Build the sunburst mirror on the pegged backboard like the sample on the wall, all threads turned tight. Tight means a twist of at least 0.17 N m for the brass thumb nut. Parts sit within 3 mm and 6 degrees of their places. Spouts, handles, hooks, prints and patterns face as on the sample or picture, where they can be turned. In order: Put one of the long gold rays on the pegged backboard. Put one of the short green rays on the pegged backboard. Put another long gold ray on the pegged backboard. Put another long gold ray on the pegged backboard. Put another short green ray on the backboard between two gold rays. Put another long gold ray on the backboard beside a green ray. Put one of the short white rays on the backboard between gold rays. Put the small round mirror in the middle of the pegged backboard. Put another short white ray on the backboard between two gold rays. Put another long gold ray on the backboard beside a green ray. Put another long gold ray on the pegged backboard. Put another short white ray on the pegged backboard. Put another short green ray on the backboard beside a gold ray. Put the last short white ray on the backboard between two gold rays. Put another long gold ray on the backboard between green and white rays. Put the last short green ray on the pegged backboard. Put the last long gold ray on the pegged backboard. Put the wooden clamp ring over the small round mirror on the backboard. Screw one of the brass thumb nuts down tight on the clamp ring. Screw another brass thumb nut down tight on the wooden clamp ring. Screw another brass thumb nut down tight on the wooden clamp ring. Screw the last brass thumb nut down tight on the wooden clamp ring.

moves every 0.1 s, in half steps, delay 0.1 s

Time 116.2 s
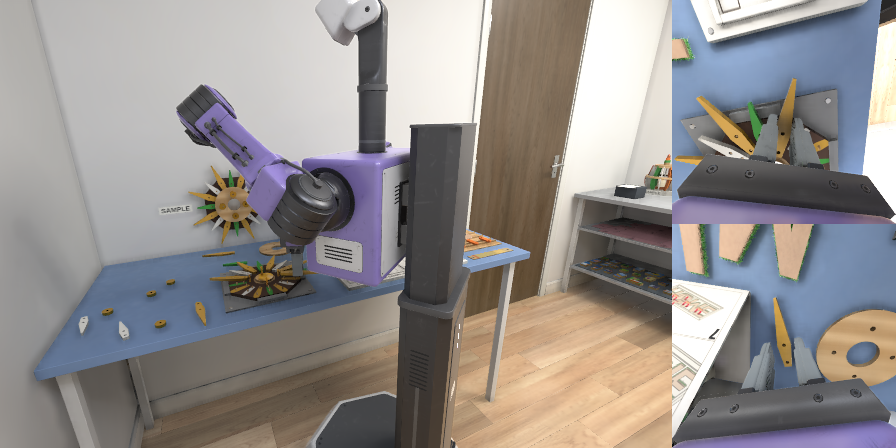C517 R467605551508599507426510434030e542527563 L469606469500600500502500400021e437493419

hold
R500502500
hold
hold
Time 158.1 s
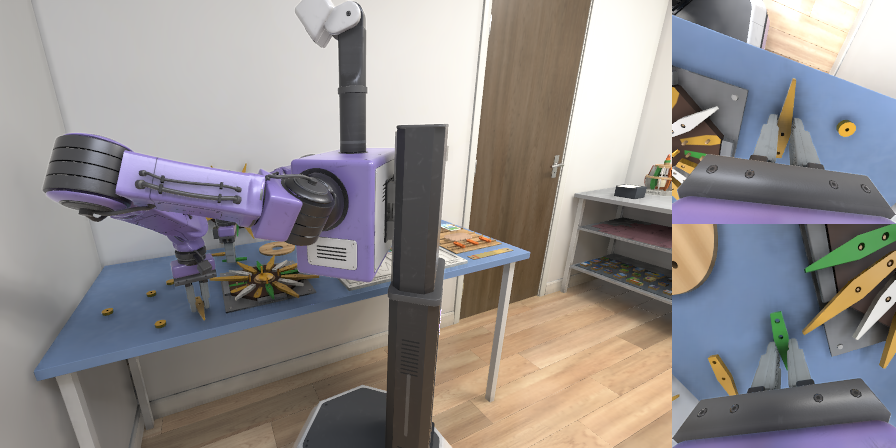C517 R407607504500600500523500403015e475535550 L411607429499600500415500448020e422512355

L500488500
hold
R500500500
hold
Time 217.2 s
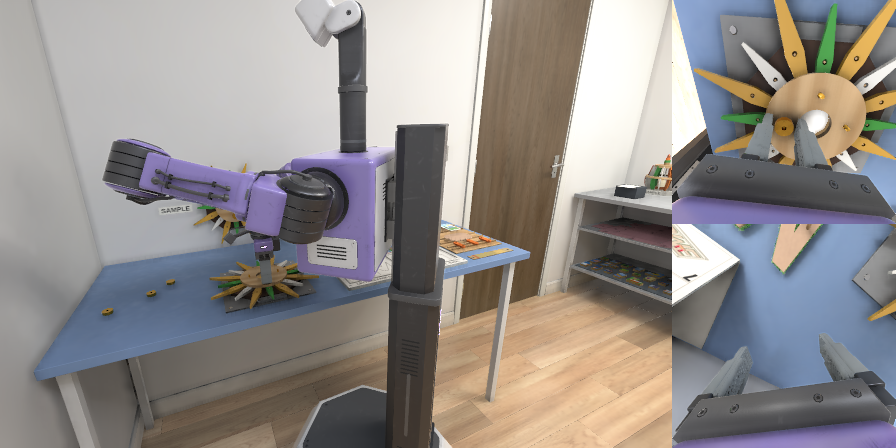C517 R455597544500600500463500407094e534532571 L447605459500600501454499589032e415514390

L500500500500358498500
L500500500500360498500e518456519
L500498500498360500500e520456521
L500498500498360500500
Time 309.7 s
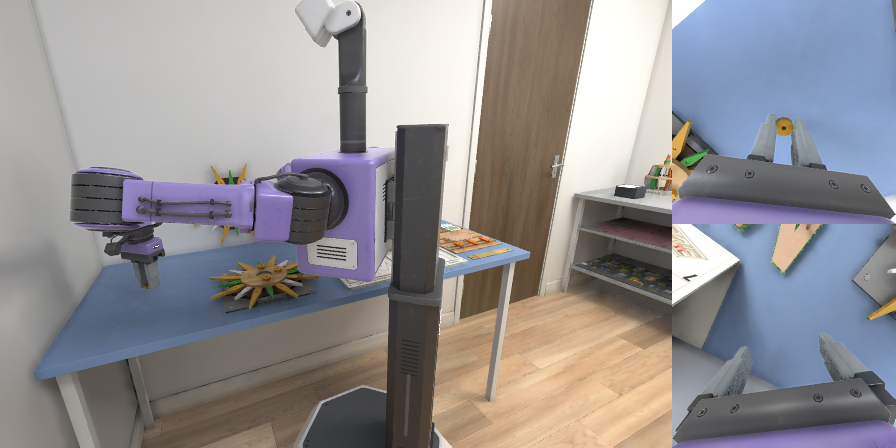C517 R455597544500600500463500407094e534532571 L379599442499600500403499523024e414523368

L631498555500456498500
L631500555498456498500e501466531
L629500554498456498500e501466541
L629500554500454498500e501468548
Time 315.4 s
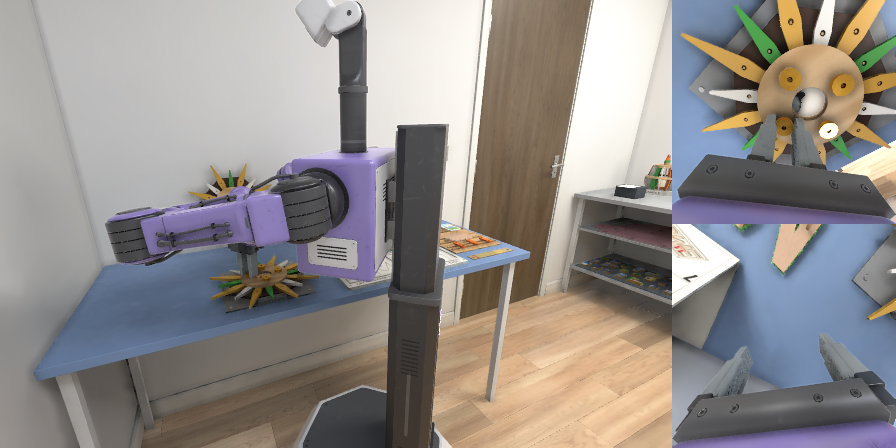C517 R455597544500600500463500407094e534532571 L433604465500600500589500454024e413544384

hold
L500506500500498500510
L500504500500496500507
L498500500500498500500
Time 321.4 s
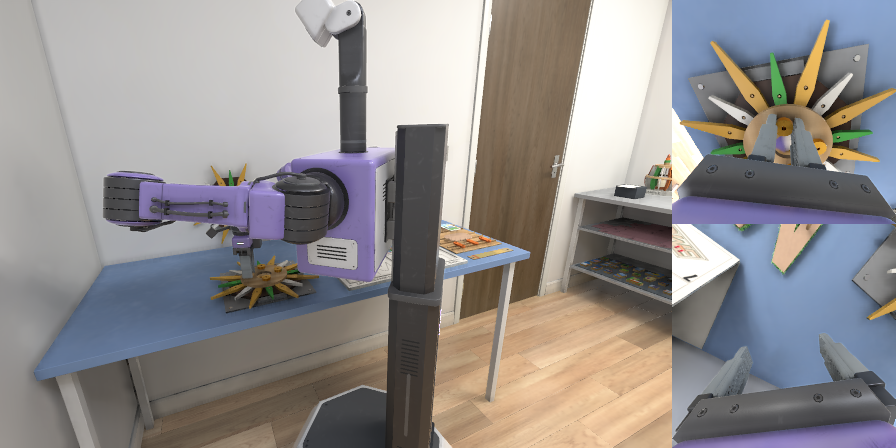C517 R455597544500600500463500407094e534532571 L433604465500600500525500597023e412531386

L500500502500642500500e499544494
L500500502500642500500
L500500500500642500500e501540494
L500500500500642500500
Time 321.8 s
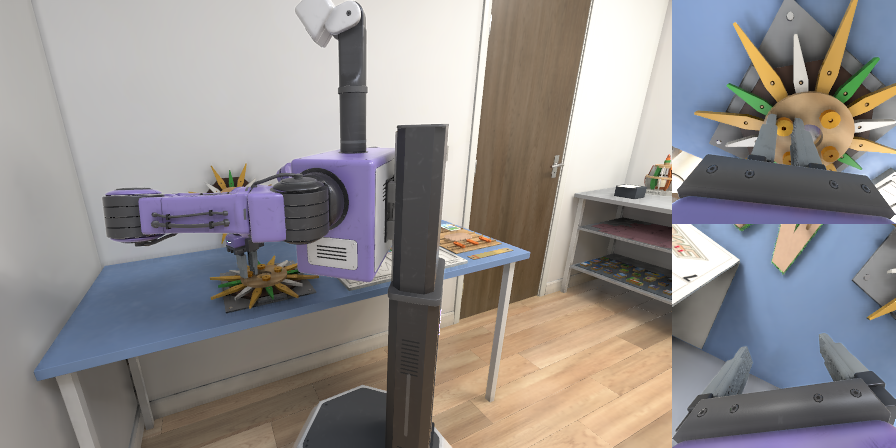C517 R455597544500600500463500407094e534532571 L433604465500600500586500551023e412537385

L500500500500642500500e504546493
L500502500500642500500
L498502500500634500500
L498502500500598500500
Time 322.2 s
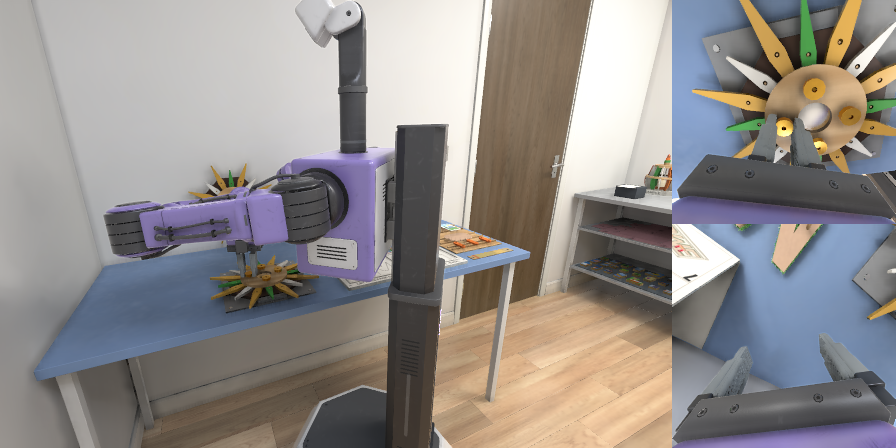C517 R455597544500600500463500407094e534532571 L433604465500600500599500484023e413543384

hold
L498500500500520500500
hold
hold
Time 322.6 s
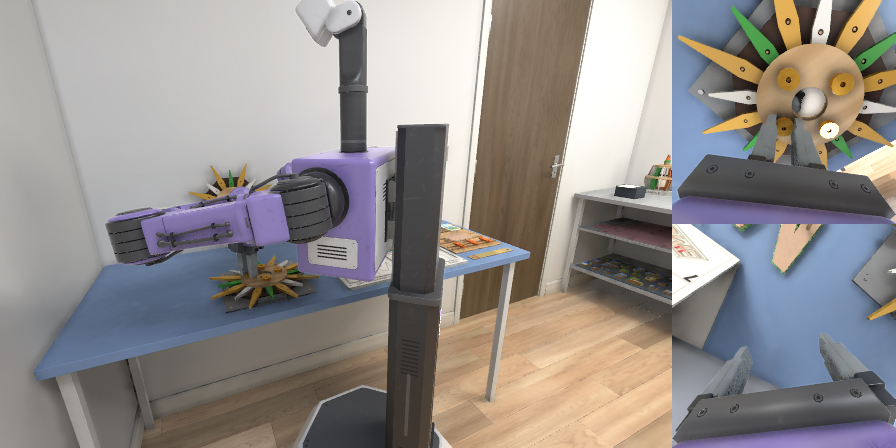C517 R455597544500600500463500407094e534532571 L433604465500600500588500452023e413544384

hold
L498500500500496500509e501510496
L498500500500488500500e502506502
L500502500500450500500
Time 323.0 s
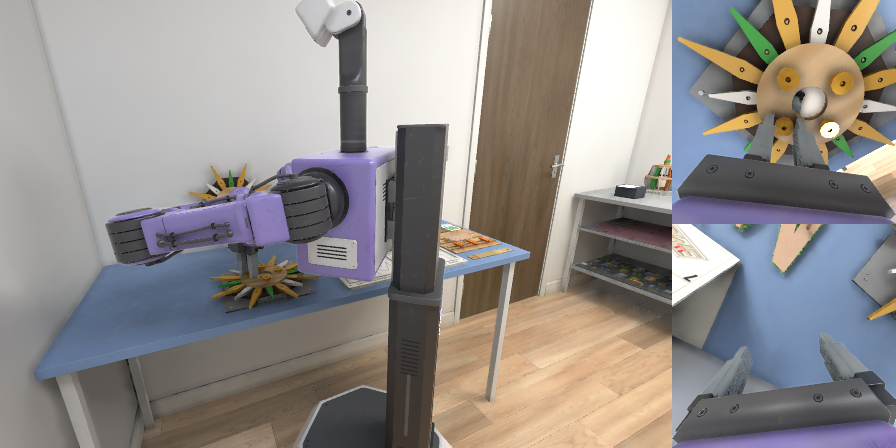C517 R455597544500600500463500407094e534532571 L433604465500600500588500452032e413545384

L500500500500408500500e497478503
L502500500500374500500
L502500500500360498500e496462501
L500500500500358500500e497462505
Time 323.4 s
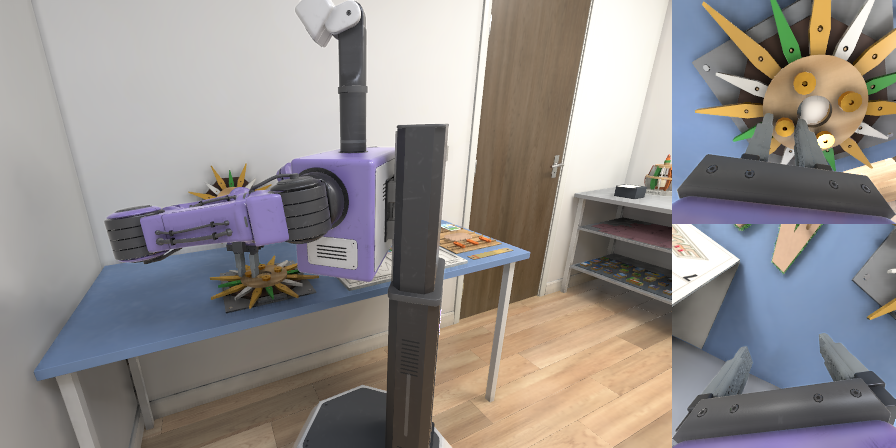C517 R455597544500600500463500407094e534532571 L433605465500600500600500499032e412541384

L500500500500356500500
L500498500500356500500e499464506
L500500500500356500500
L500500500500356500500e500464508
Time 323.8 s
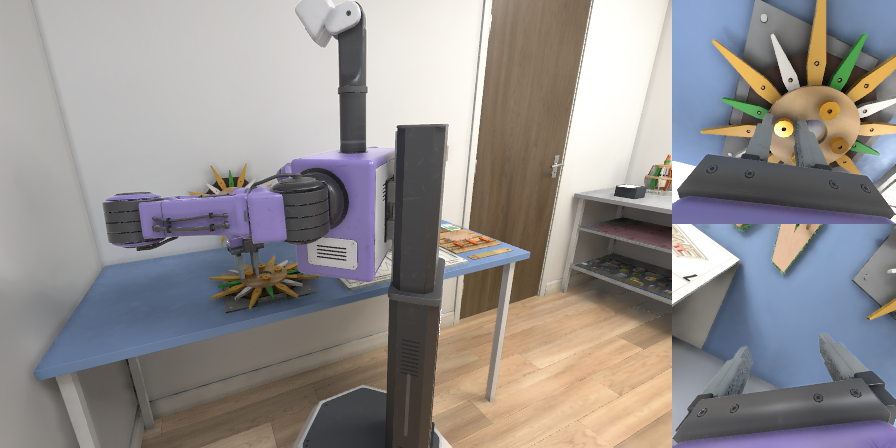C517 R455597544500600500463500407094e534532571 L433605465500600500570500571032e412535385

L500500500500356500500
L500498500500356500500e502462509
L500500500500356500500
L500500500500356498500e504464509
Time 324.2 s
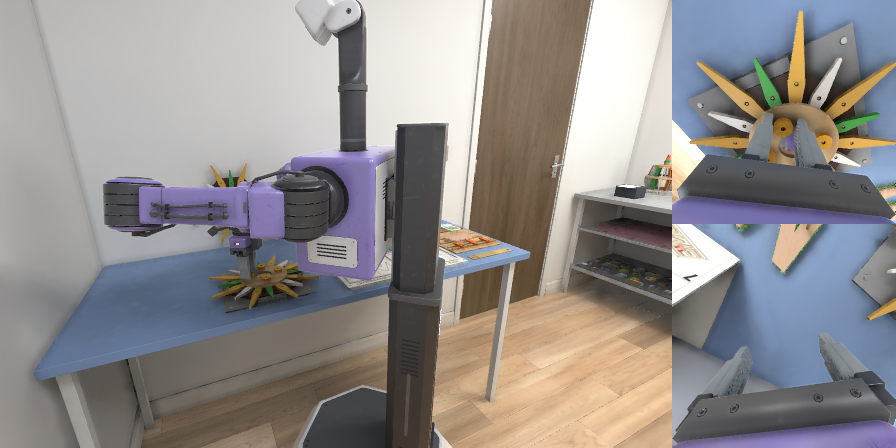C517 R455597544500600500463500407094e534532571 L433605465500600500488500599032e412528387

L500498500500354498500
L500500500500354498500e506460510
L500500498498356500500
L500500498498356500500e509458514
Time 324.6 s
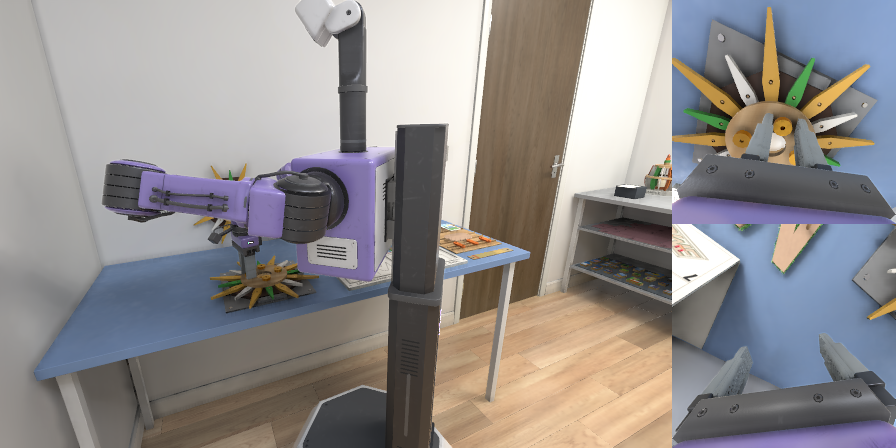C517 R455597544500600500463500407094e534532571 L433605465500600501426499567032e413521388

L500498500498356500500
L500498500500356500500e512458517
L500500500500356500500
L500500500500356500500e515456516
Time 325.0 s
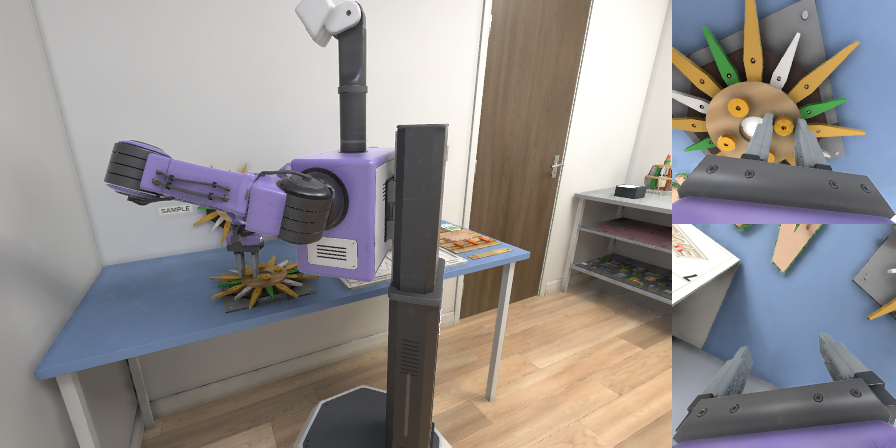C517 R455597544500600500463500407094e534532571 L433605465500600500401500483032e415514391

L500500500500356500500
L500500500500356500500e521452523
L500500500500356500500
L500500500500356500500e527452527
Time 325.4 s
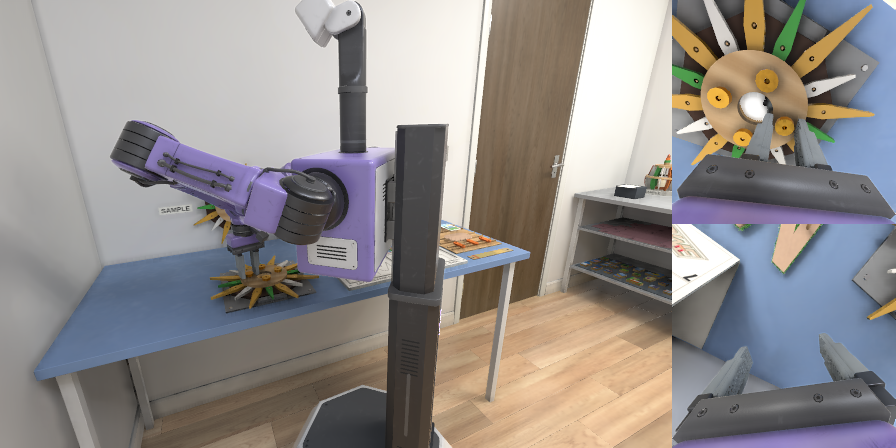C517 R455597544500600500463500407094e534532571 L433605465499600500436500423032e419506395

L500498500500356500500
L500498500500356500500e532452530
L500500498500354500500
L500500498500354500500e539452534
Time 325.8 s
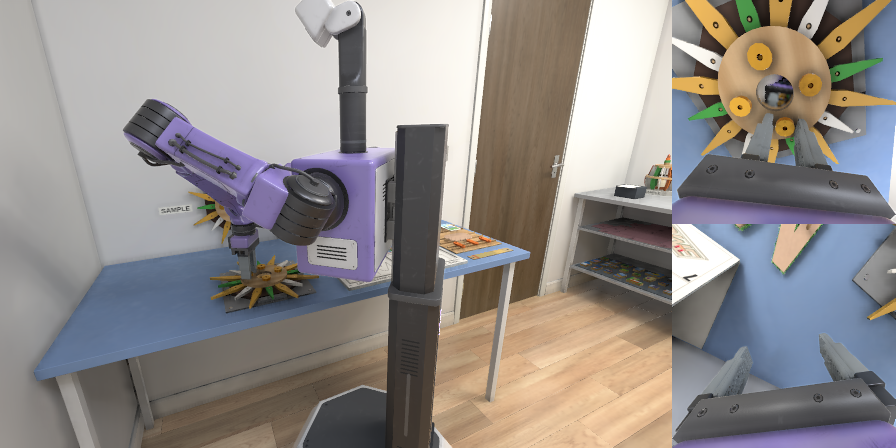C517 R455597544500600500463500407094e534532571 L433605465500600499521500402032e424497401

L500500498500364500500e555444546
L500500500500402500500e552452541
L498498500500456500489
L500498502500528500500
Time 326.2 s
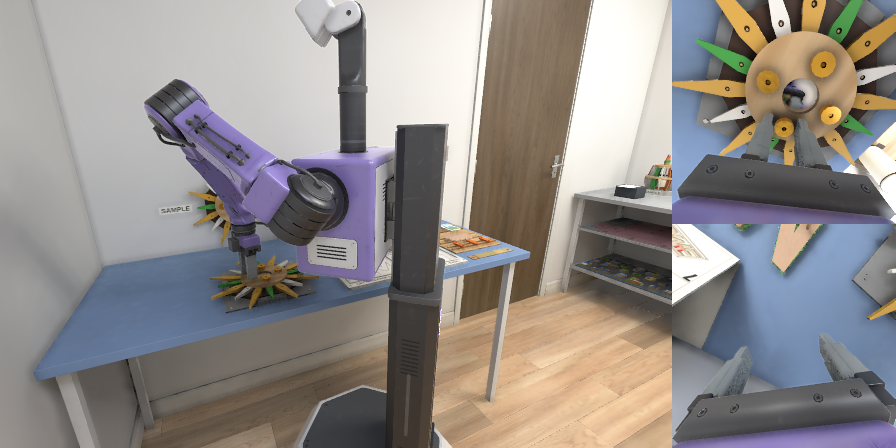C517 R455597544500600500463500407094e534532571 L433605465500600499574500432032e432490407

L500500500500586500500
L500502500500626498500e459538466
L498500500500640500500
L498500502502644500500e451552456
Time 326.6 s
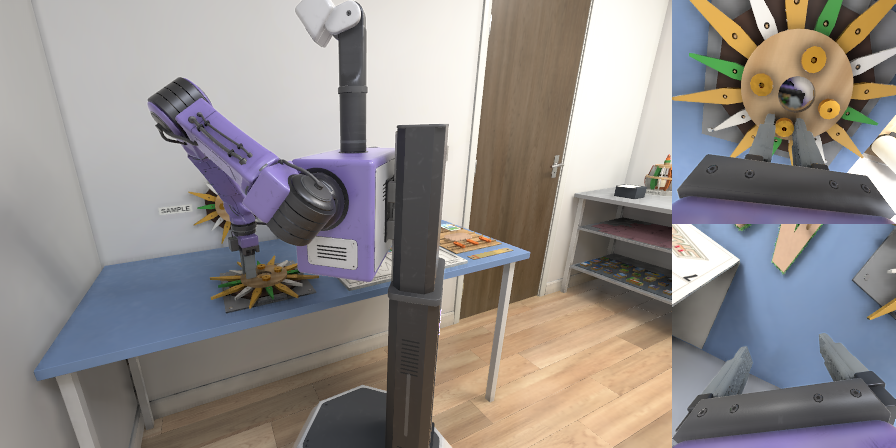C517 R455597544500600500463500407094e534532571 L433605465500600499536499407024e428494403

L498500502502644500500
L498500502502644498496e456558459
L498500502502644498500
L498500502500644498500e465558465
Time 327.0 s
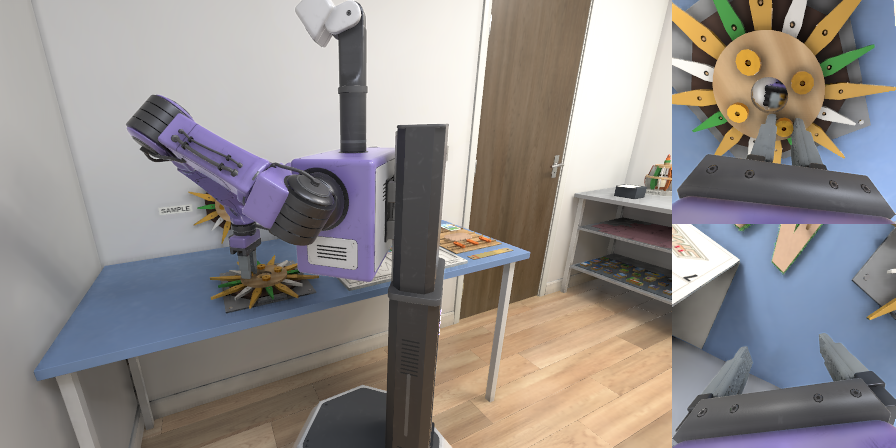C517 R455597544500600500463500407094e534532571 L433605465500600499449499414024e421502397

L497500503502644500500
L497500503502644500500e472558469
L497500503502646500500
L497500503502646498500e479556475
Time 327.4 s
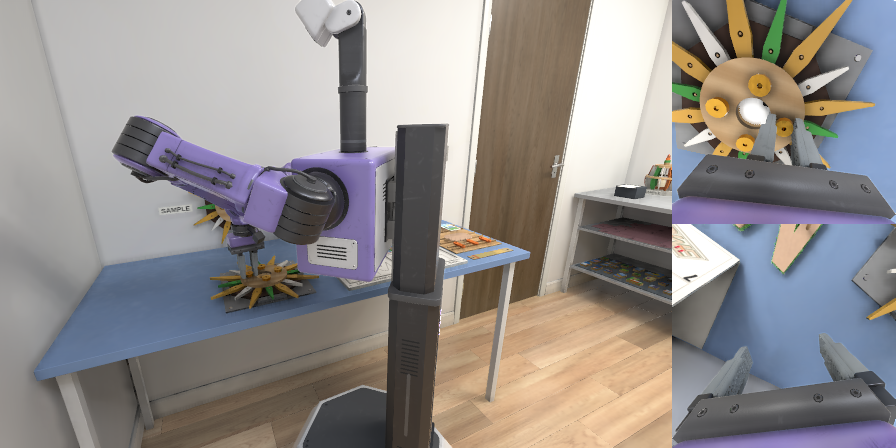C517 R455597544500600500463500407094e534532571 L433605465499600499406499467024e417510393

L499500504502646498500e481556475
L499500504502644498500
L499500504500644498500e486552480
L499500504500644498500
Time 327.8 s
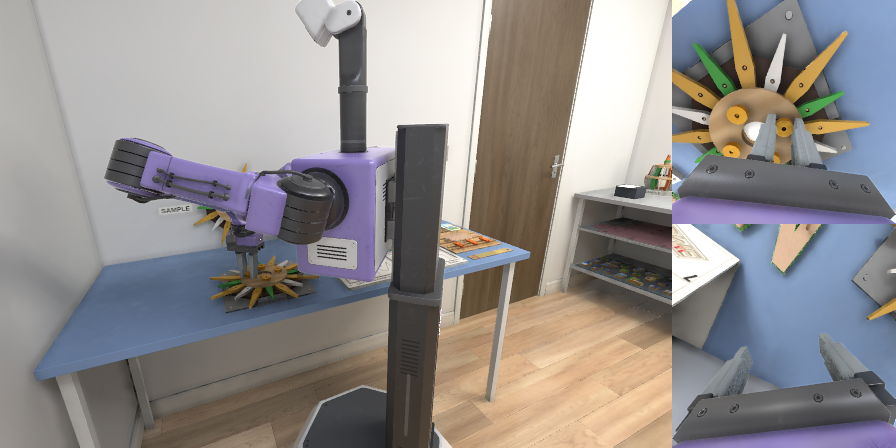C517 R455597544500600500463500407094e534532571 L433605465499600500411499546024e414518390

L499500504500644498500e489552483
L500500502500644498500
L500500502500644498500e493548486
L500500502500644498500
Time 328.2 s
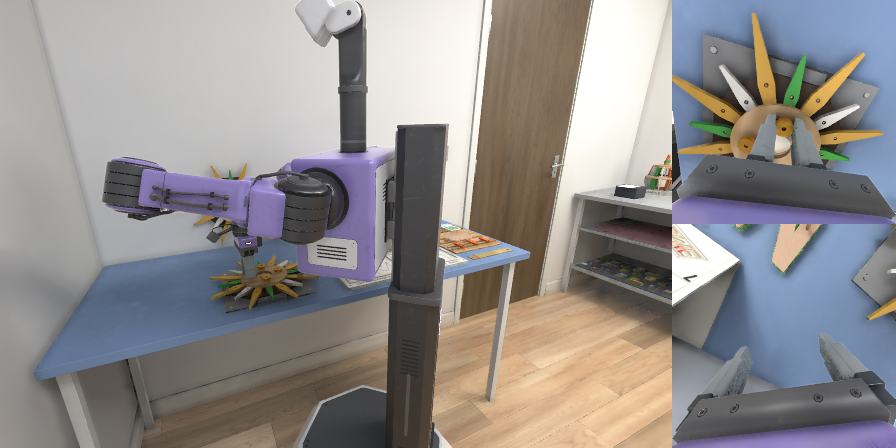C517 R455597544500600500463500407094e534532571 L433605465500600500481500598024e413525387

L500500502500646500500e496546489
L500500502500646500500
L500500502500646500500e497544493
L500500502500644500500
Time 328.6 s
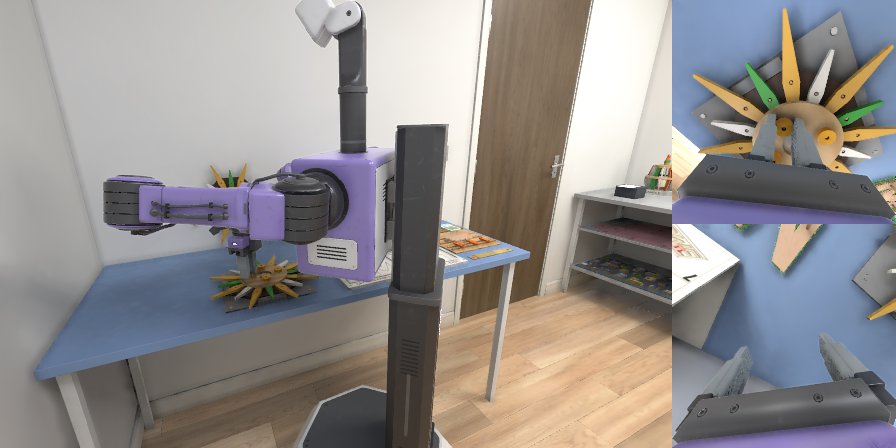C517 R455597544500600500463500407094e534533571 L433605465500600500558500581024e412532386

L500500500500644500500e500542492
L500500500500644500500
L500500500500644500500e502542492
L500500500500644500500
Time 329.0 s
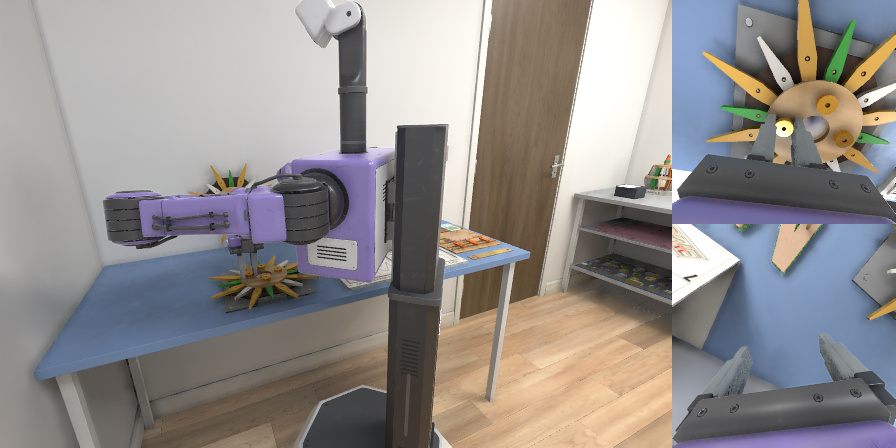C517 R455597544500600500463500407094e534532571 L433605465500600499597500524024e412538385

L498500500500638500500e503538495
L498500500500600500500
L498500500500556500500
hold
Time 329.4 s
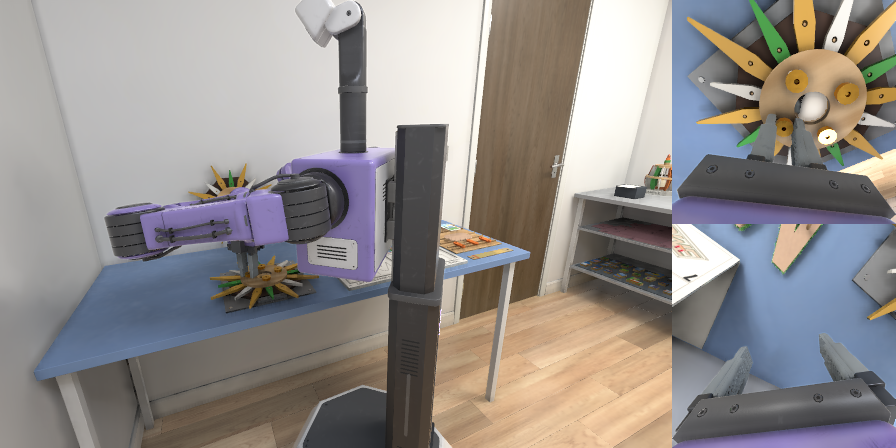C517 R455597544500600500463500407094e534532571 L433605465500600499589500454024e413543384

hold
hold
hold
L498500500500498500510
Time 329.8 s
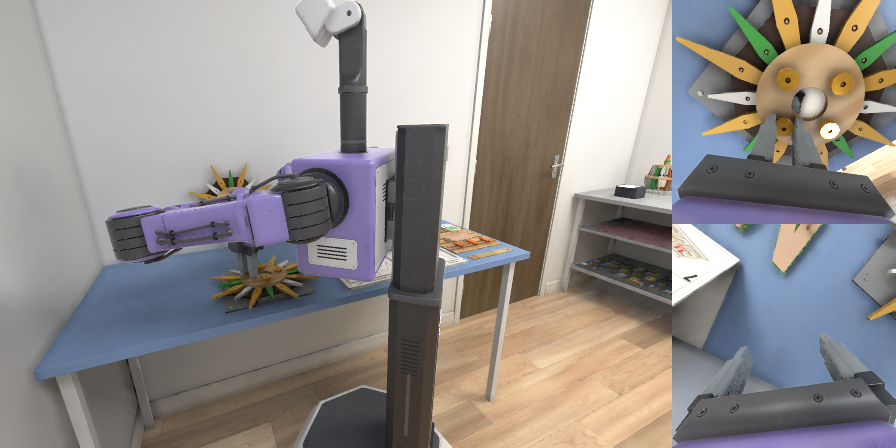C517 R455597544500600500463500407094e534532571 L433605465500600499588500452024e413543384

L498500500500488500508
L498500500500450500500
L500500500500408500500e498478502
L502500500500374500500
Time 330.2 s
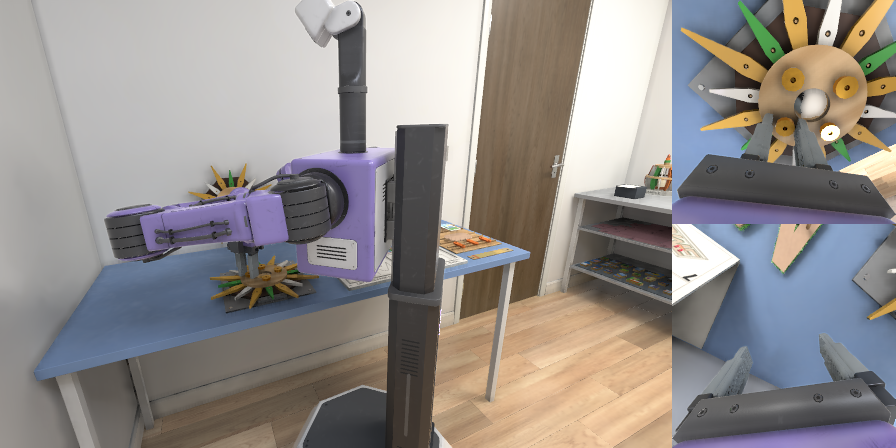C517 R455597544500600500463500407094e534532571 L433605465500600499596500471032e413541384

L502500500500360500500e498472502
L500500500500356500500
L500500500500356500500
L500500500500356500500e499460504
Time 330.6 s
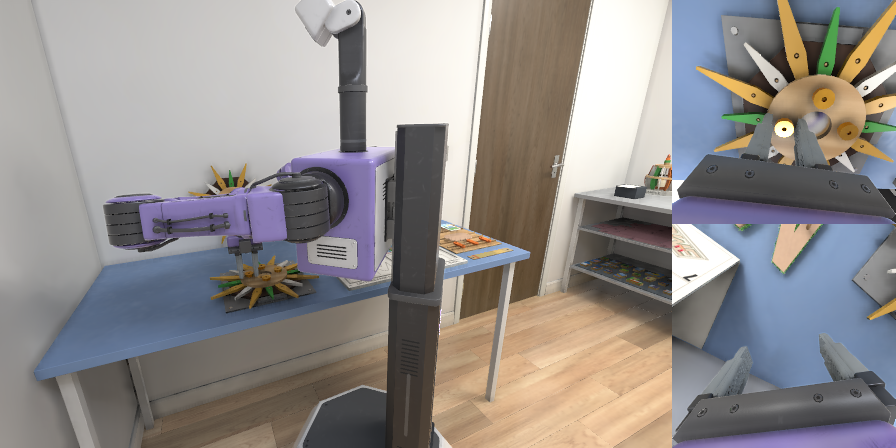C517 R455597544500600500463500407094e534532571 L433605465500600500588500547032e412536385

L500500500500356500500
L502500500500356500500e501466506
L500498500500356500500
L500498500500356500500e503464507
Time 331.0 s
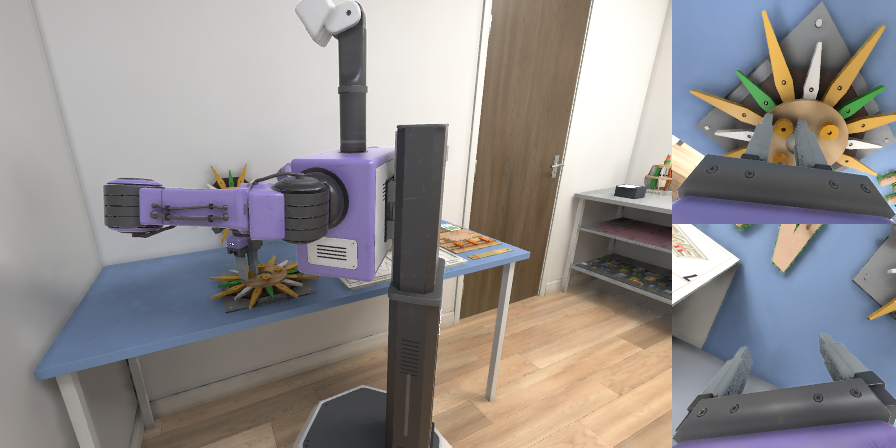C517 R455597544500600500463500407094e534532571 L433605465500600500527500596032e412530386

L500500500500356500500
L500500500500356500500e506462512
L500500500500356500500
L500500500500356500500e508458512
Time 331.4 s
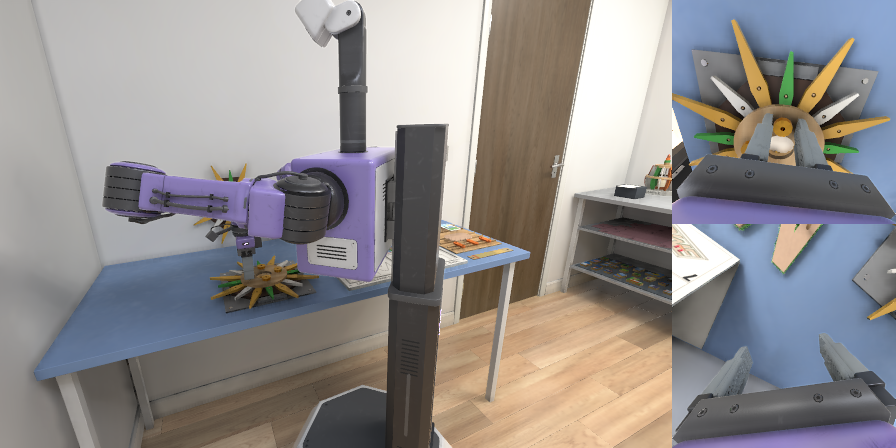C517 R455597544500600500463500407094e534532571 L433605465500600500441499581032e413523388

L500500498500356500500
L500500500500354498500e511456515
L500498500500356498500e513454515
L500498500500356498500
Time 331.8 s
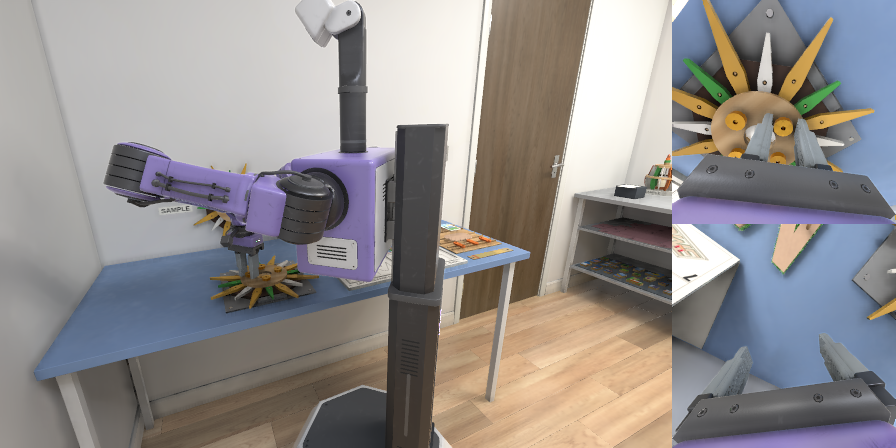C517 R455597544500600500463500407094e534532571 L433605465500600501403500523032e415515391

L500498500498356500500e517454522
L500500498498356500500
L500500500498354500500e521454525
L500500500500356500500
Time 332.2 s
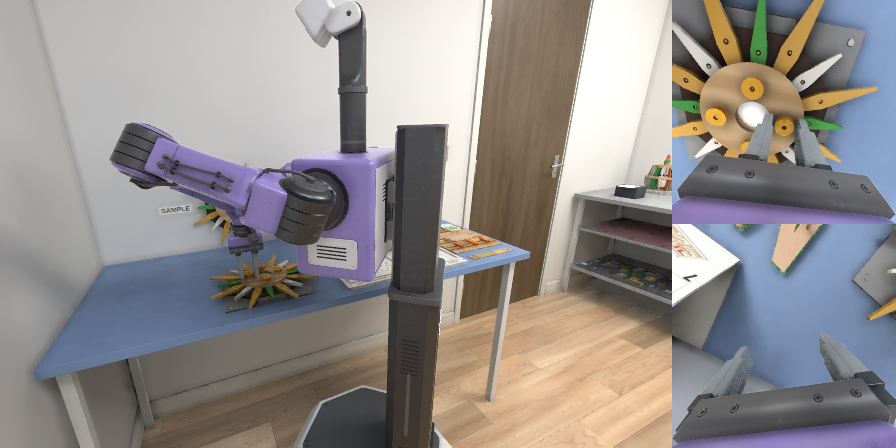C517 R455597544500600500463500407094e534532571 L433605465500600500416500446032e418507394

L500500500500356500500e527452527
L500500500500356500500
L500500498500356500500e534452530
L500500500500356500500
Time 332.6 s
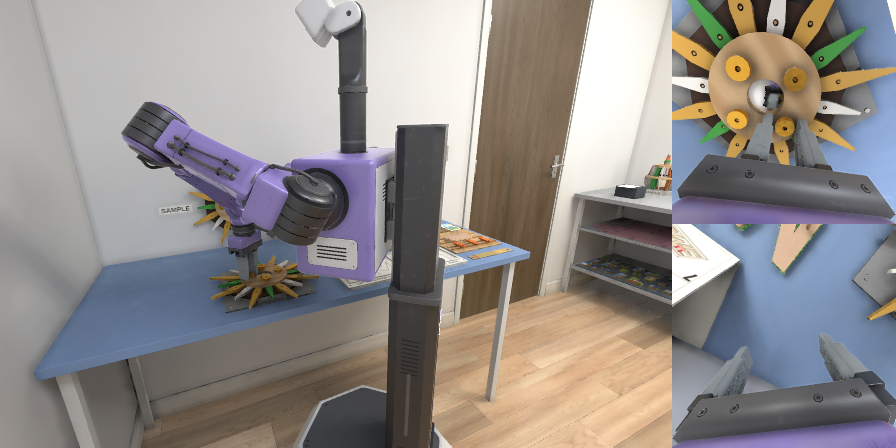C517 R455597544500600500463500407094e534532571 L433605465500600500491499400032e423499399

L500500500500356500500e539452534
L500498500500356500500
L500498500500364500500e559448546
L498498500500402500500
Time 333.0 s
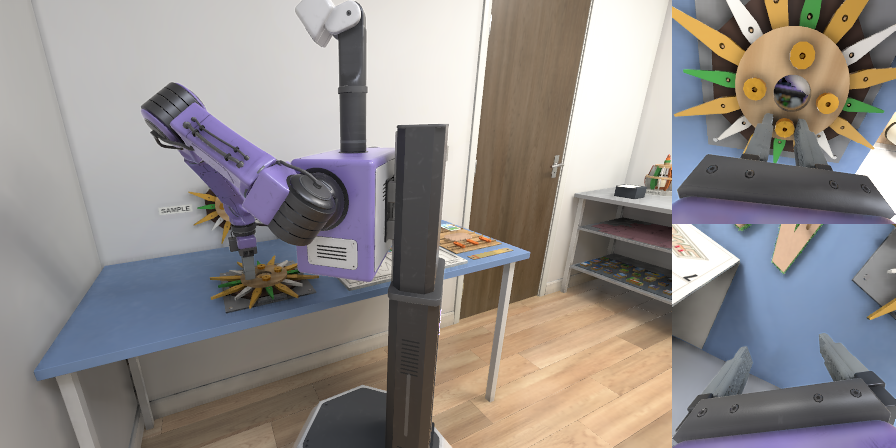C517 R455597544500600500463500407094e534532571 L433605465500600499564499423032e430491406

L498500500500454500488
L500500500500528500500
L500500498500586500500
L498500500502626500500e455536465
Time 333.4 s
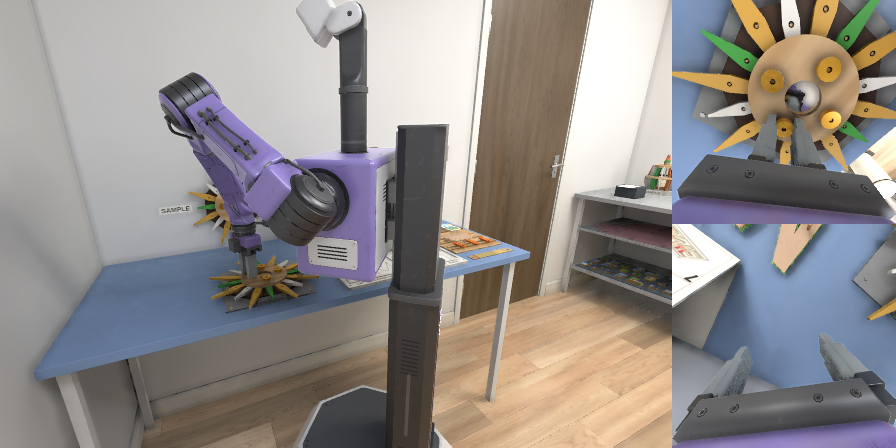C517 R455597544500600500463500407094e534532571 L433605465500600499561499421023e433490407

L498500500502640500500
L498500502502646500500e448552457
L496500501502646500500
L496500501502646500500e456558459
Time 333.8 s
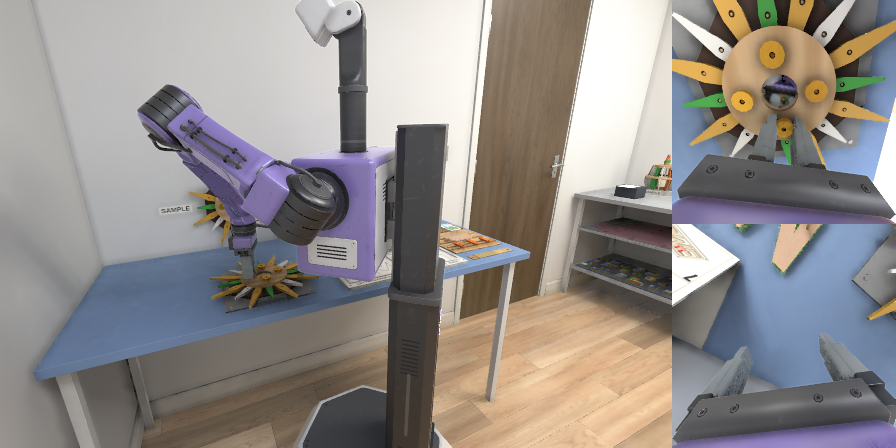C517 R455597544500600500463500407094e534532571 L433605465500600499487499401023e425497401

L498500502502646500500
L497500503502644500500e463558463
L497500503502644500500
L497500503502644498500e470558469
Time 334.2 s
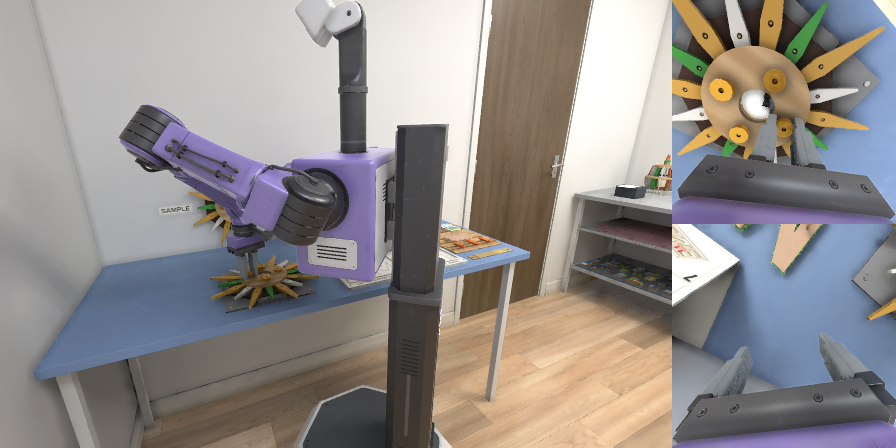C517 R455597544500600500463500407094e534532571 L433605465499600499420499440023e419505396

L497500503502646498500
L497500503502646498500e477556474
L499500504502646498500e479556475
L499500504502646498500
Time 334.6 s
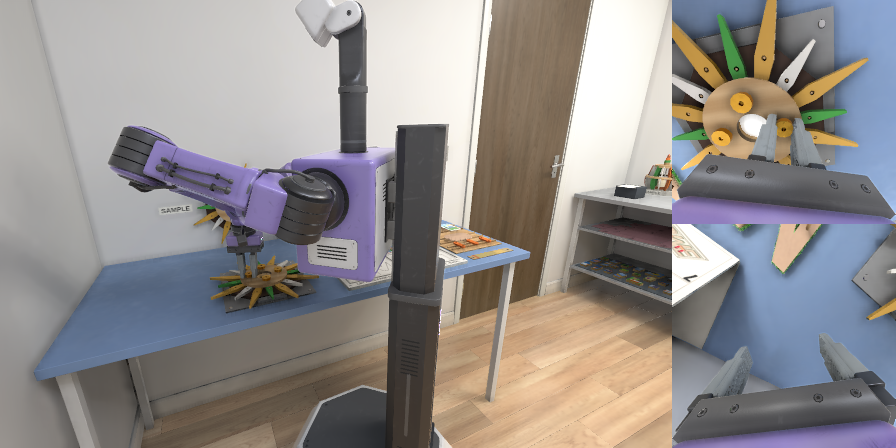C517 R455597544500600500463500407094e534532571 L433605465499600500401499517023e416513392

L499500504502646498500e485554478
L499500504502646498500
L499500504500644498500e488554481
L501500504500644498500
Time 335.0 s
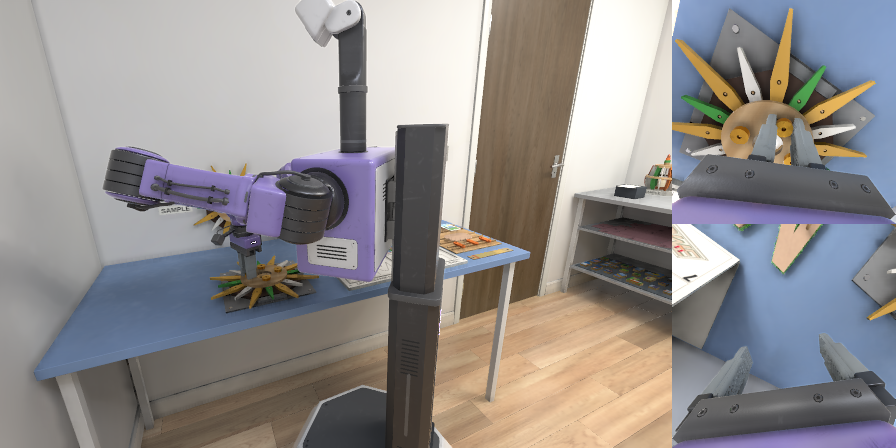C517 R455597544500600500463500407094e534532571 L433605465499600500444500583023e414521389

L502500502500644498500e492552488
L502500502500646498500
L502500502500646498500e496546491
L502500502500646498500
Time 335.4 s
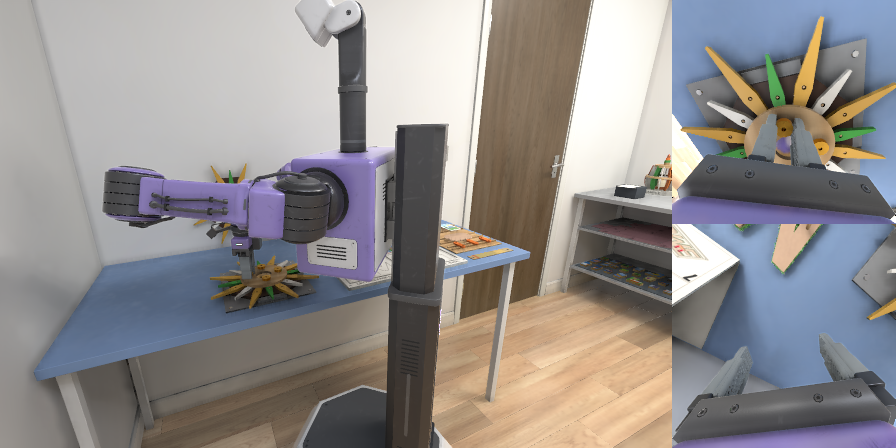C517 R455597544500600500463500407094e534532571 L433605465500600500531500595023e412528387

L502500500500646498500e498544491
L502500500500644500500
L500500500500644500500e500542492
L500500500500644500500
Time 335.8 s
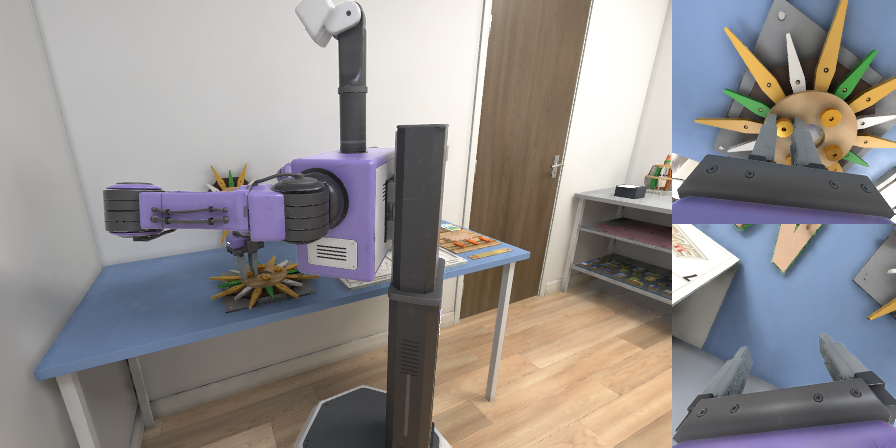C517 R455597544500600500463500407094e534532571 L433605465500600500585500552023e412534385

L500500500500646500500e502546492
L500502500500644500500
L498502500500638500500e503540495
L498502500500600500500
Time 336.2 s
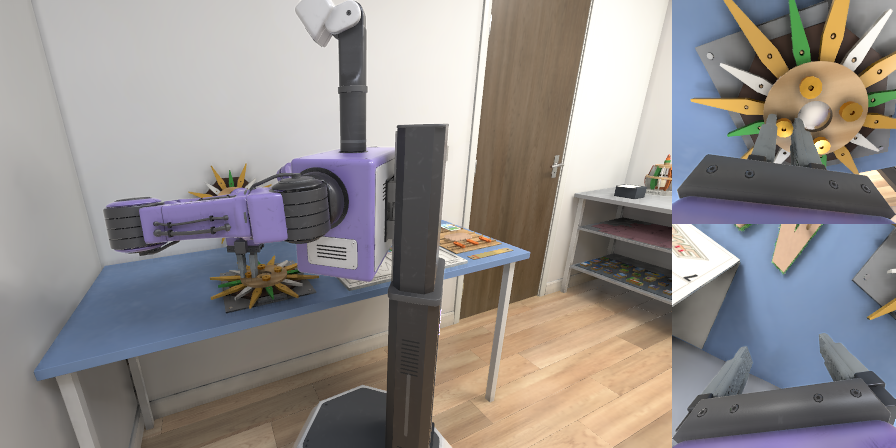C517 R455597544500600500463500407094e534532571 L433605465500600500594500466023e412541385

hold
hold
L498500500500504500500
hold
